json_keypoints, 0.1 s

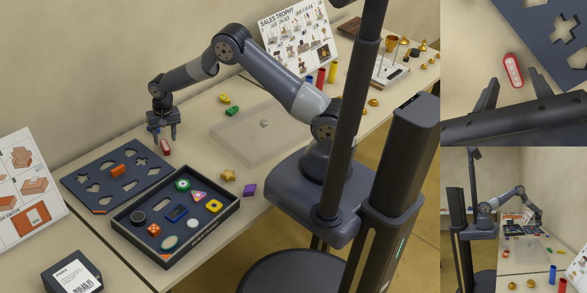R 611 181 53, -1 0 -100, 40 92 0, 53. Base. Camera -524 1036 1232, 54 -54 -65, -69 -72 2
{"arm": {"points": [611.8, 181.4, 173.1, 596.6, 147.8, 53.3, 625.7, 214.5, 53.0]}, "base": [0.0, 0.0, 0.000]}

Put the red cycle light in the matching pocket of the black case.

{"arm": {"points": [611.7, 182.3, 163.1, 600.2, 152.8, 43.1, 623.7, 211.0, 43.0]}, "base": [0.1, -0.1, 0.000]}
